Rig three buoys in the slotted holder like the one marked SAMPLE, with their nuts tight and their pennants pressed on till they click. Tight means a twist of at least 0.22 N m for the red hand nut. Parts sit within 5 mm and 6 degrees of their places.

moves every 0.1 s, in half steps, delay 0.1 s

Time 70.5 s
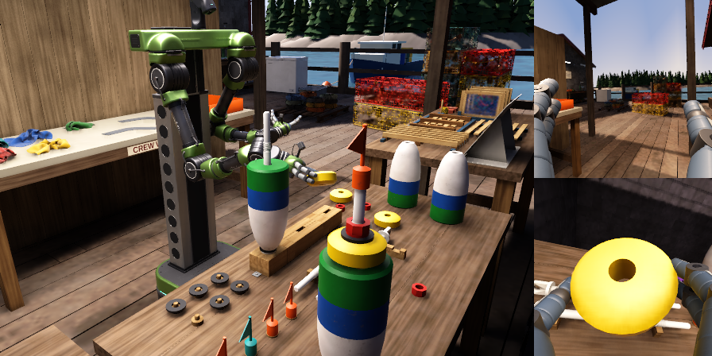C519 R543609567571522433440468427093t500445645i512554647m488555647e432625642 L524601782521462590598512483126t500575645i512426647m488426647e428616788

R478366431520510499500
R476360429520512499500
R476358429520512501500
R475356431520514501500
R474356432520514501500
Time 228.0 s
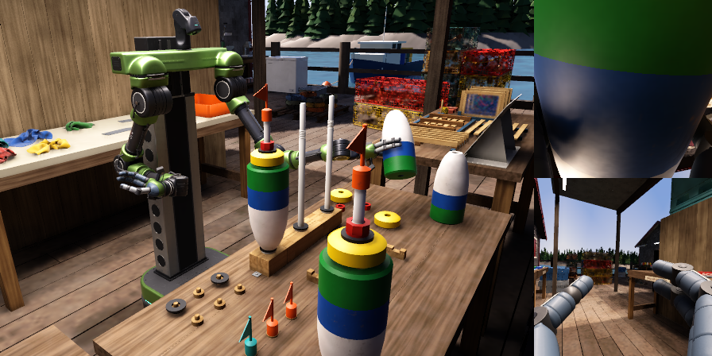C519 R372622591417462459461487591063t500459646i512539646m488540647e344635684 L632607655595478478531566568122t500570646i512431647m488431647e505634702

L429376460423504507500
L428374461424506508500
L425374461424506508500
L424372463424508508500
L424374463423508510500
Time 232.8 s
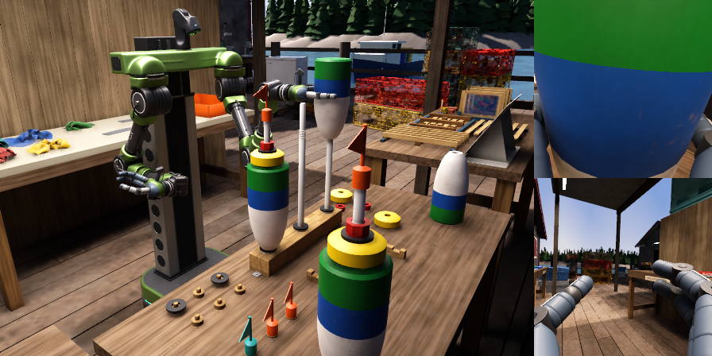C519 R372622591417462459461487591063t500459646i512539646m488540647e344635684 L558555616600501490490500400122t500570646i512431647m488431647e485629678

L500616503
L499616504
L497616503
L499616502
L499616502
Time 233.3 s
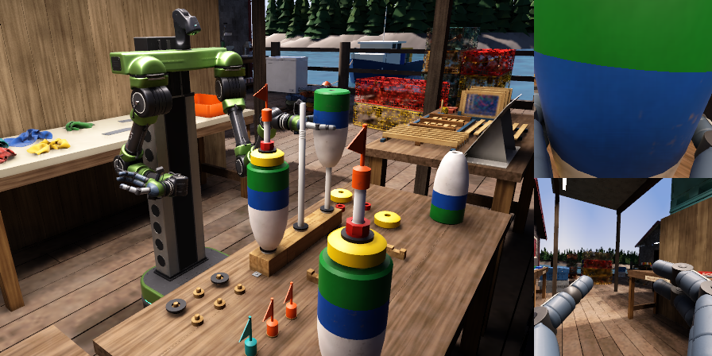C519 R372622591417462459461487591063t500459646i512539646m488540647e344635684 L558582616600501490490500400122t500570646i512431647m488431647e477642694

L500616503
L500614503
L499614502
L499606502
L497594503
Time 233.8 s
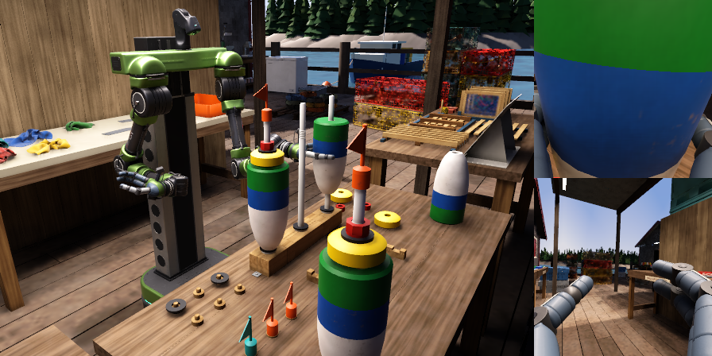C519 R372622591417462459461487591063t500459646i512539646m488540647e344635684 L558609616600501490490500400122t500570646i512431647m488431647e470649708

L497574503
L499556502t500477505i500517505m500516505
L499532502t500492502i500506502m500505502
Lt500501500i500499500m500499500
L499500502500498500500t500502500i500498500m500499500
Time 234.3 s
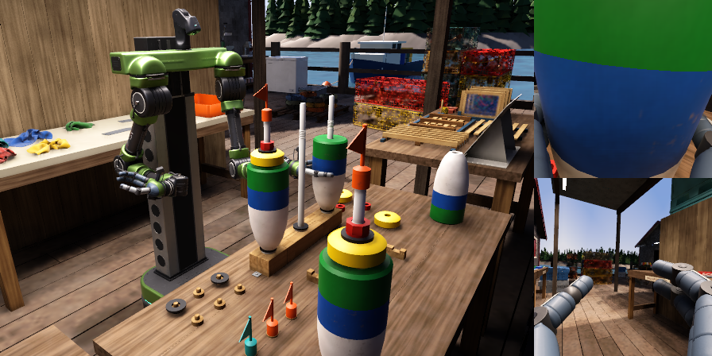C519 R372622591417462459461487591063t500459646i512539646m488540647e345635684 L558621616600500490490500400126t500572645i512429646m488429646e468650712

Lt500502501i500498501m500498501
Lt500502501i500497500m500497500
Lt500507498i500494498m500493497
Lt500506497i500494497m500494496
Lt500506497i500494497m500494497
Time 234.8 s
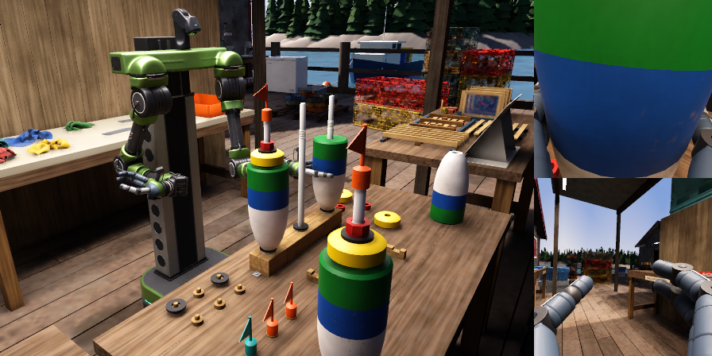C519 R372622591417462459461487591063t500459646i512539646m488540647e345635684 L558621616600500491491500400126t500580643i512422645m488422644e468650711

Lt500502499i500498499m500499499
Lt500499500i500501500
L500498500m500502501
hold
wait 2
L465498504
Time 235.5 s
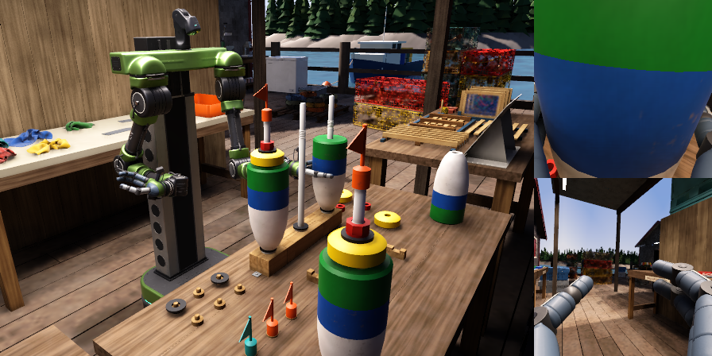C519 R372622591417462459461487591063t500459646i512539646m488540647e345635684 L558621616600500491491500400126t500580642i512421644m488421644e469650711

L430498508
L403498511
L398500515
L405506524500498503500
L421514540500498506500t500497502i500503502m500504502
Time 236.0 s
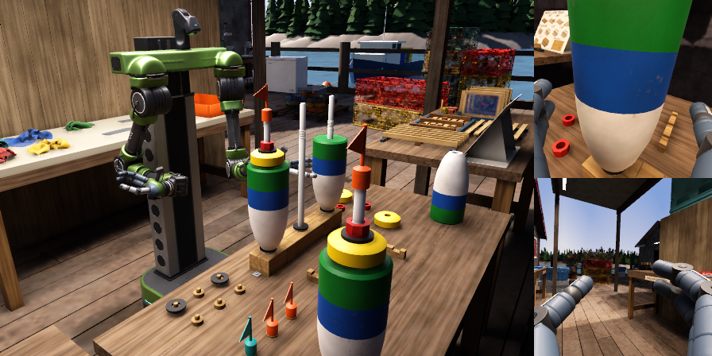C519 R371622591417462459461487591063t500459646i512539646m488540647e345635684 L539621618600501491491500400126t500580642i512421644m488421644e462652718

L448534572501496514500t500490503i500511503m500512503
L475554605500494521500t500489503i500511503m500512503
L498568628501490527500t500496502i500501501m500501501
L517572636501486530500t500487504i500510503m500510503
L542572629501480530500t500495501i500504501m500504501
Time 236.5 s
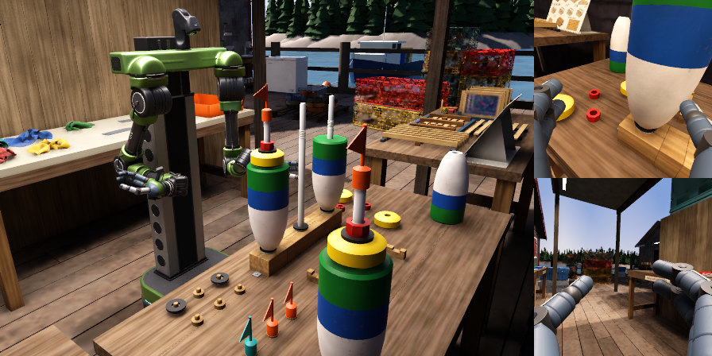C519 R372622591417462460461487591063t500459646i512539646m488540647e345635684 L534633641598517496496499400124t500570646i512429647m488429647e456653738

L565572617498476530500t500484503i500514503m500514503
L590570601498470530500t500477502i500519502m500519502
L606568589496466529500t500505497i500498498m500497498
L611564577496466529500t500512496
L607558569496468526500
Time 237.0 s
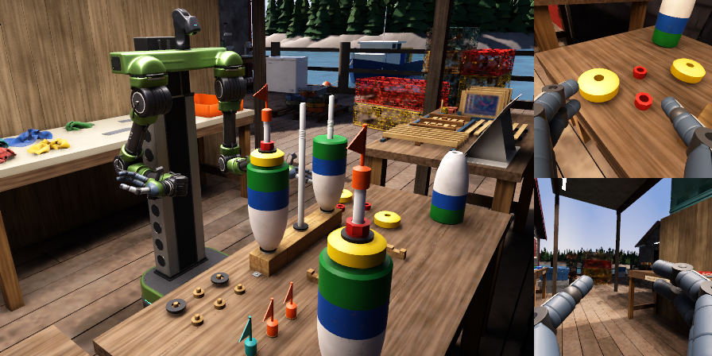C519 R371622591417462459461487591063t500459646i512539646m488540647e344635684 L553650664590539517519499402104t500561647i512439648m488439648e453653741

L592548556497474521500
L571536543497480516500
L542520525498488509500t500501500
L519508511i500499500
hold
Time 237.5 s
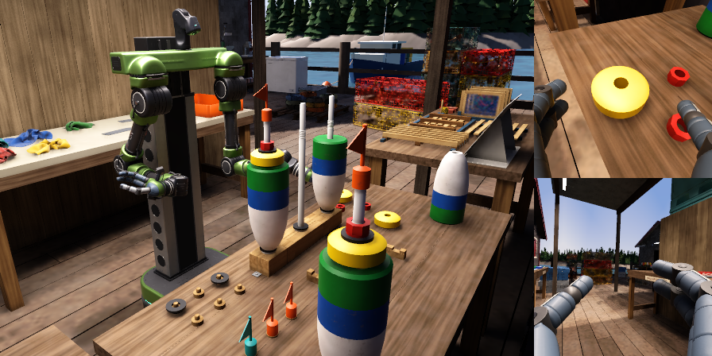C519 R372622591417462459461487591063t500459646i512539646m488540647e344635684 L567658673582550528532500405117t500568645i512434646m488434646e458654734

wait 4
L498500499
hold
hold
hold
L513514506
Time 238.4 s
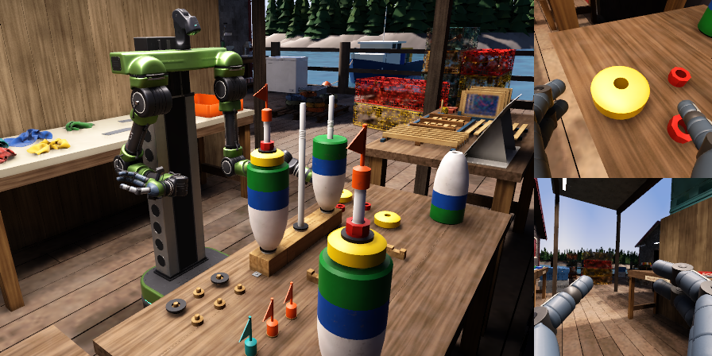C519 R372622591417462459461487591063t500459646i512539646m488540647e345635684 L567658673582550528532500405117t500568645i512433646m488434646e458654734

L528530511
L541548517
L548554518t500495500i500505500m500505500
L548554518t500494500i500506500
L544548517m500505500
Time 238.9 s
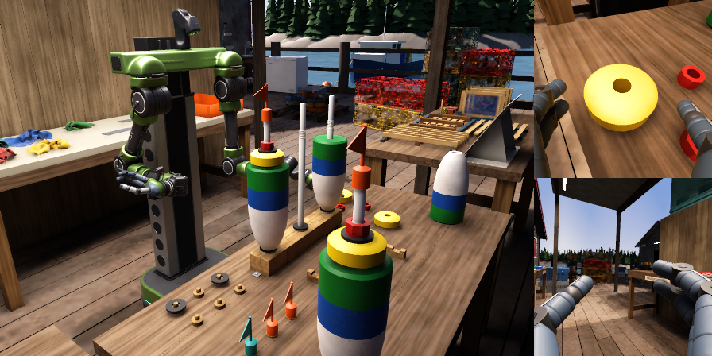C519 R372622591417462459461487591063t500459646i512539646m488540647e345635684 L576668676582550528533500405110t500564645i512437646m488437646e460653732

L534540513t500495500i500505500m500505500
L526530509t500495500i500506500m500505500
L516516506t500495500m500506500
Lt500495500i500506500m500506500
Lt500495500i500506500m500506500
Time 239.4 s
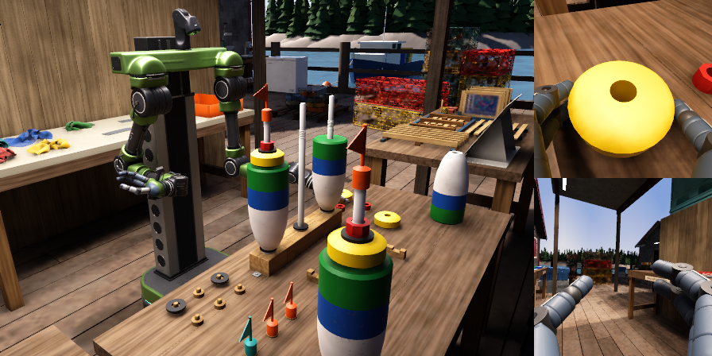C519 R372622591417462459461487591063t500459646i512539646m488540647e345635684 L582674678582550528533500405096t500557645i512444646m488444646e462653731

Lt500495500i500506500m500506500
Lt500499500i500501500m500501500
L497494500t500493501i500505501m500506501
L497468500t500485501i500510501m500511501
L498436499t500480500i500515501m500515501
L501410490
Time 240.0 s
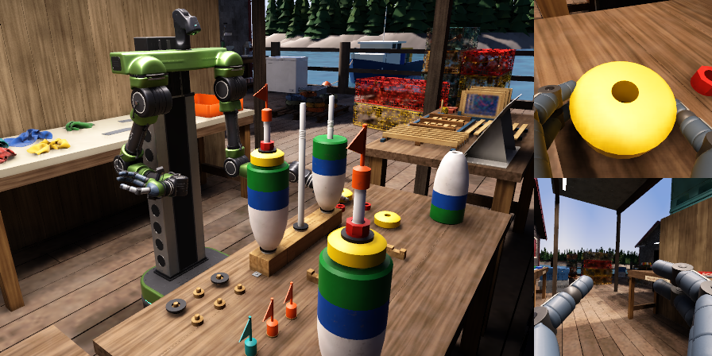C519 R372622591417462459461487591063t500459646i512539646m488540647e345635684 L581669678582550528532500405090t500554645i512447647m488446646e462653731

L503396479i500515500m500516500
L502380464499502502500i500516500
L501366456496502502500
L501356450496502502500
L499352449494502500500
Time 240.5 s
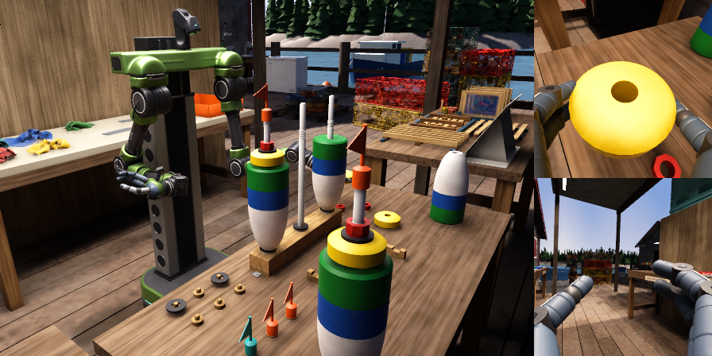C519 R372622591417462459461487591063t500459646i512539646m488540647e345635684 L582642670582551526531499405090t500554645i512447647m488446646e472652722

L498350448494504500500
L498350451496504502500
L498350451496504502500
L497350452496504502500
L494348452494506500500
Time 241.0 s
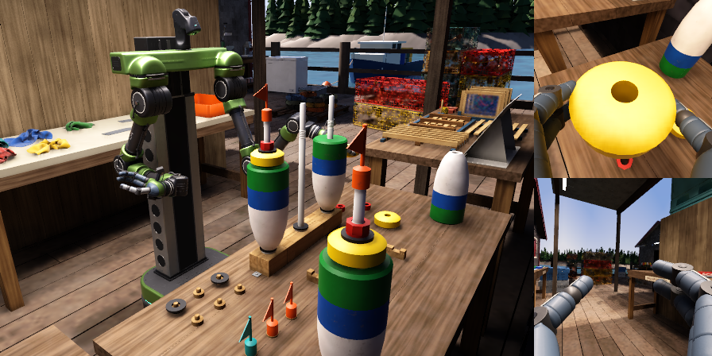C519 R372622591417462459461487591063t500459646i512539646m488540647e344635684 L582608658582553522529496404090t500554645i512447647m488446646e489643704

L492348451
L491348452496504502500
L491350450496504502500
L489352448497506500500
L489354443
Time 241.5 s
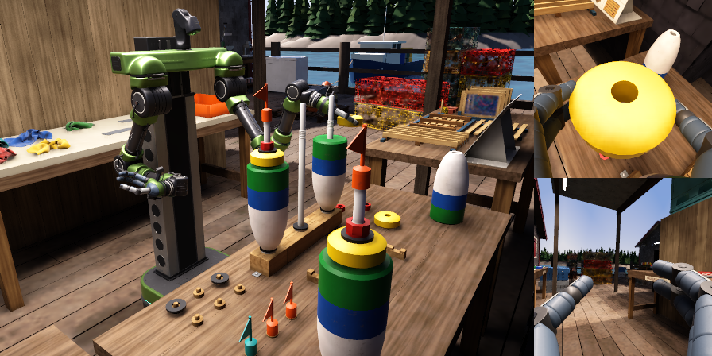C519 R372622591417462459461487591063t500459646i512539646m488540647e344635684 L580575647582554517525493403090t500554645i512447647m488446646e504622683

L485360432501504498500
L481370418504502498500
L476388408508500497500
L475406404510500495500
L474430414510500495500
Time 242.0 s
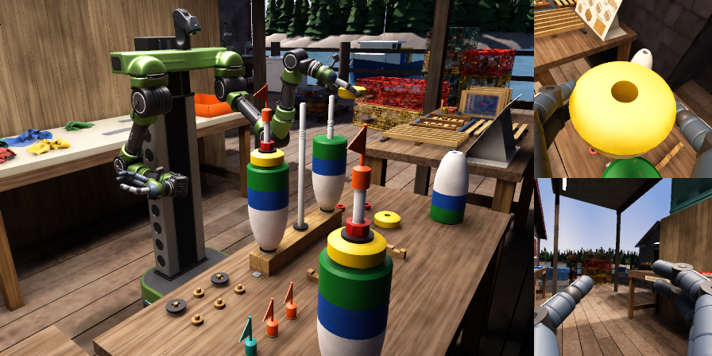C519 R372622591417462459461487591063t500459646i512539646m488540647e344635684 L576547628583552519524497403090t500554645i512447647m488446646e506597663

L477450432508500494500
L484472460
L492486485
hold
hold
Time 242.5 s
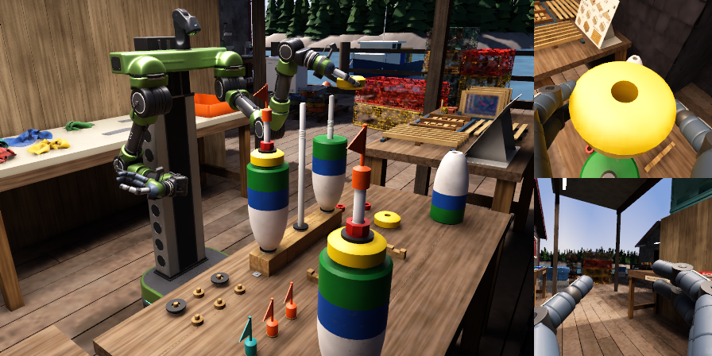C519 R372622591417462459461487591063t500459646i512539646m488540647e344635684 L573540618584549521524500403090t500554645i512447647m488446646e502589658

hold
hold
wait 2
L500498506
hold
hold
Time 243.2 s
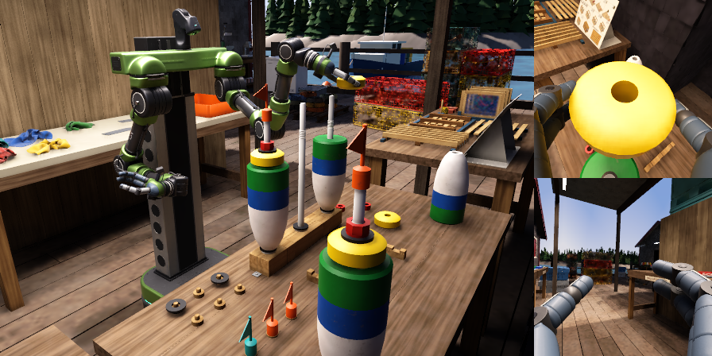C519 R372622591417462459461487591063t500459646i512539646m488540647e344635684 L573540619585549521524500403090t500554645i512447647m488446646e502590658

hold
L470502498
L441504494
L418508490
L418512490
L437520493
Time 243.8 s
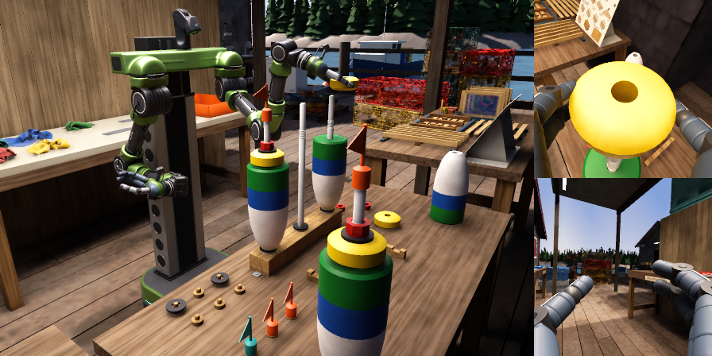C519 R372622591417462459461487591063t500459646i512539646m488540647e344635684 L563541617585549521524500403090t500554645i512447647m488446646e495593655

L462526499
L483528501
L495528503
L497534503502500501500
L497544503
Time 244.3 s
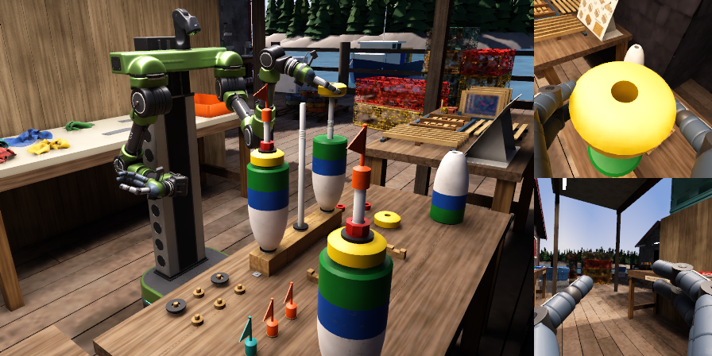C519 R372622591417462459461487591063t500459646i512539646m488540647e344635684 L557548616585549521524500403090t500554645i512447647m488446646e491599656

L499564502
L499582502
L500602503
L499610504
L499610504
